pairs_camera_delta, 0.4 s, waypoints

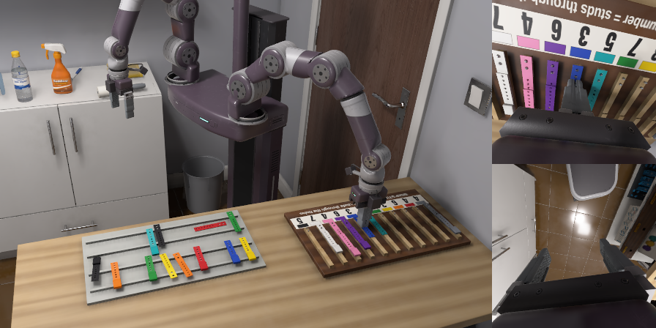R -438 -194 1743, -4 85 53, 65 42 -63, 94. L 349 172 1470, -4 85 52, 95 -14 29, 2. Base. Camera 950, 3 -85 -53

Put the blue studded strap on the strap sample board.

R: position x=+0 y=+0 z=+0 rotation rx=+0.0 ry=+0.1 rz=-0.1 | L: position x=+0 y=+0 z=+0 rotation rx=+0.0 ry=+0.0 rz=+0.1 grip=+15
